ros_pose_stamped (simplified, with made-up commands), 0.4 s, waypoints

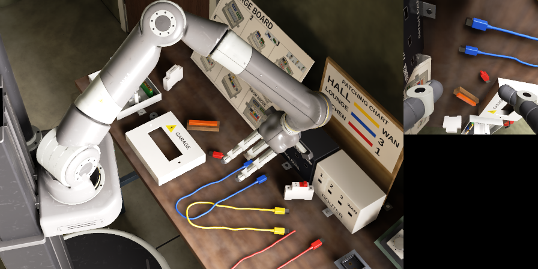R 568 52 144, -24 38 -89, -84 -54 0, 70, tips 0 -48 176, 30 124 157, 0 46 178, -30 125 157. Camera 188 -936 1521, 13 60 -79, 98 -20 0
pose: {position: {x: 0.5677, y: 0.0517, z: 0.1441}, orientation: {x: -0.853, y: 0.468, z: 0.202, w: 0.109}}
gripper: {position: 0.0703}
thumb: {thumb_x: 0.0000, thumb_y: -0.0478, thumb_z: 0.1760}
index: {index_x: 0.0303, index_y: 0.1244, index_z: 0.1570}
middle: {middle_x: 0.0000, middle_y: 0.0459, middle_z: 0.1779}
ring: {ring_x: -0.0303, ring_y: 0.1248, ring_z: 0.1567}

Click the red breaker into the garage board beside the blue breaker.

pose: {position: {x: 0.6190, y: -0.0270, z: 0.1398}, orientation: {x: -0.673, y: 0.676, z: 0.211, w: 0.214}}
gripper: {position: 0.0714}
thumb: {thumb_x: 0.0000, thumb_y: -0.0487, thumb_z: 0.1760}
index: {index_x: 0.0303, index_y: 0.1243, index_z: 0.1570}
middle: {middle_x: 0.0000, middle_y: 0.0462, middle_z: 0.1779}
ring: {ring_x: -0.0303, ring_y: 0.1239, ring_z: 0.1575}
